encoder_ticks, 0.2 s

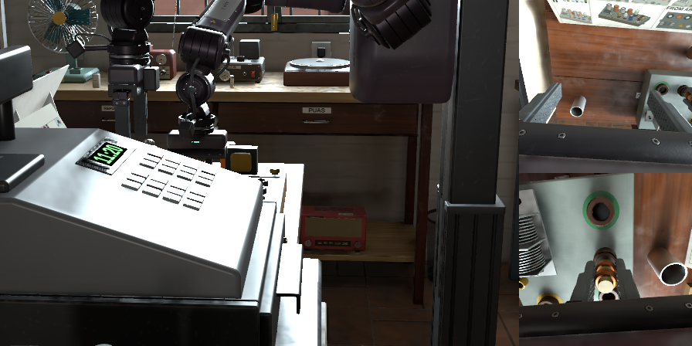R joints 96 -11 -113 75 -68 12 87, 433 117 100, -1 1 -100, 100 0 -1, 24. L joints -38 137 29 95 -66 33 129, 508 350 264, 0 0 -100, -2 -100 0, 110. Torso joints 807. Base. Camera 205 1701 561, 7 -96 -26, -100 -7 0
3144,1923,768,2902,1274,2189,3040,24,1611,3611,2375,3133,1300,2422,3516,110,807,0,0,2048

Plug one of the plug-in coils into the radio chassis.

3138,1920,763,2896,1278,2185,3038,11,1610,3612,2375,3131,1300,2423,3516,110,807,0,0,2048
